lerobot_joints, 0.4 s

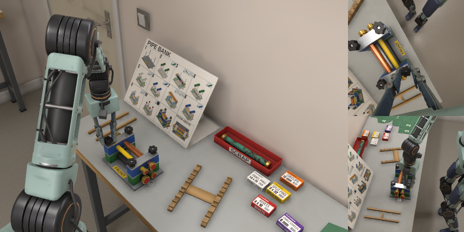R joints -25 33 16 105 -12 44 -20, 412 296 125, 0 0 -100, -93 38 0, 30. Torso joints 425. Base. Camera -139 -493 974, 59 51 -63, 66 -75 0
{"j1.pos": -25.1, "j2.pos": 32.9, "j3.pos": 16.1, "j4.pos": 105.0, "j5.pos": -12.4, "j6.pos": 43.7, "j7.pos": -20.1, "grip.pos": 21, "t1.pos": 425.4, "forward.pos": 0.0, "left.pos": 0.0, "turn_left.pos": 0.0}

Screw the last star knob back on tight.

{"j1.pos": -35.2, "j2.pos": 32.3, "j3.pos": 3.2, "j4.pos": 104.6, "j5.pos": -2.2, "j6.pos": 43.4, "j7.pos": 25.2, "grip.pos": 15, "t1.pos": 425.3, "forward.pos": 0.0, "left.pos": 0.1, "turn_left.pos": 0.0}
